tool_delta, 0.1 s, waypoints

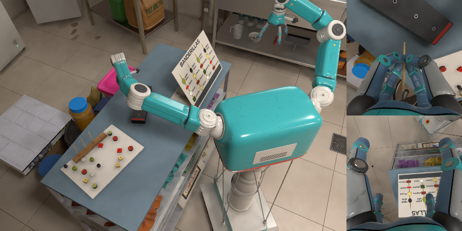R 471 914 1248, 0 100 0, -98 0 -22, 126, tips 0 -73 123, 72 0 123, 0 72 123, -72 0 123. L -320 1141 1106, 0 100 1, 94 0 -34, 1, tips 0 7 123, 8 0 123, 0 -8 124, -7 0 123. Base. Camera 1313, -4 78 62, 100 5 0

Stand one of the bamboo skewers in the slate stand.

R499500500500500500500 L600524502500500519499t500498499i497500499m500503498r502500499 B501500500
